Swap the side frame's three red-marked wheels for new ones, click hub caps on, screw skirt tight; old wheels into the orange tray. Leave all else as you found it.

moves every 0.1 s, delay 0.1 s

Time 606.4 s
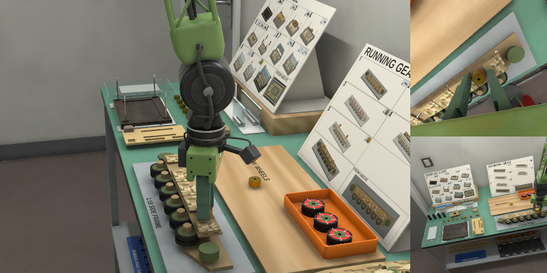C523 R497636474500600500485500401034e463463472

R500500499500500500500
hold
R500500500500502500466
R500500501500509500500
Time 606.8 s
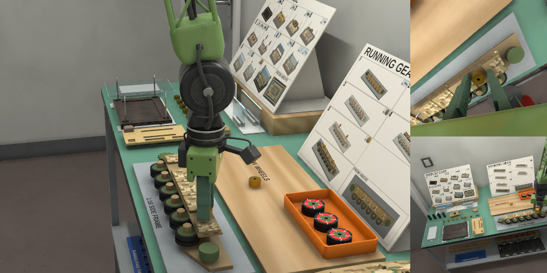C523 R497636474500600500485500401034e463463472

R500500500500517500500
R500500500500527500500
R500500500500535500500
R500500500500538500500
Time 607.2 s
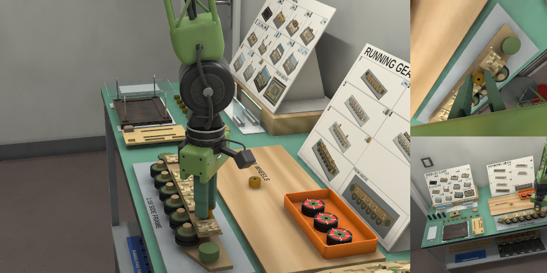C523 R497636474500600500447500415024e463463472

R500500500500539500500
R500500500500539500500
R500500500500539500500
R500500500500539500500
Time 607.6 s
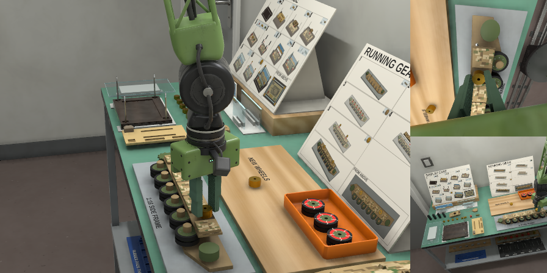C523 R497637474500600500408500460024e463463472

R500500500500539500500
R500500500500539500500
R500500500500539500500
R500500500500539500500
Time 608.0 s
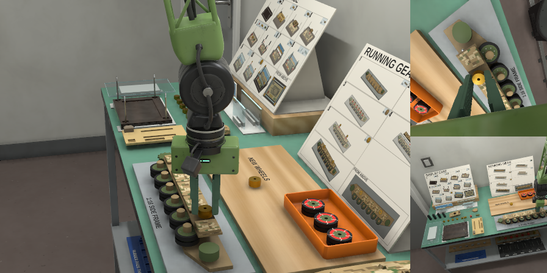C523 R497637474500600500402500519024e463463472

R500500500500539500500
R501500500500539500500
R501500500500539500500
R501500500500539500500
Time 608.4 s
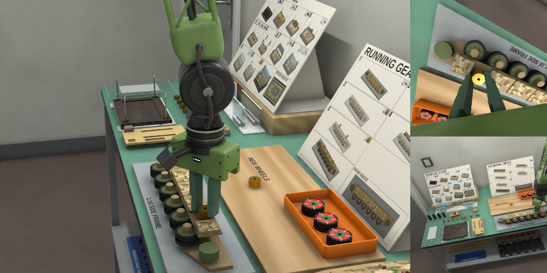C523 R497637474500600500430500571024e463463472

R501500500500539500500
R501500500500539500500
R501500500500539500500
R501500500500539500500
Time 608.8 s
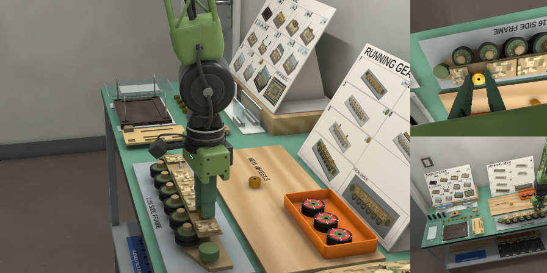C523 R497637474500600500483500598024e463463472

R501500500500538500500
R501500500500538500500
R501500500500539499500
R501500500500539499500
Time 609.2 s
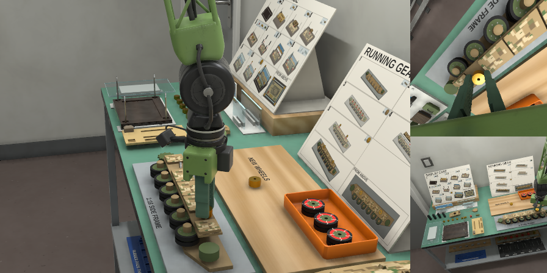C523 R497637474500600500541500591024e463463472

R501500500500539500500
R501500500500539500500
R501500500500539500500
R501500500500539500500
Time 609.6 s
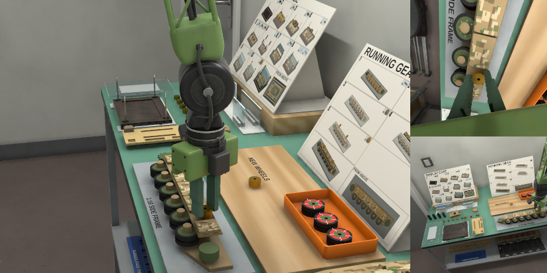C523 R497637474500600500585500552024e463463472

R501500499500539500500
R501500499500539500500
R501500500500539500500
R500500500500539500500
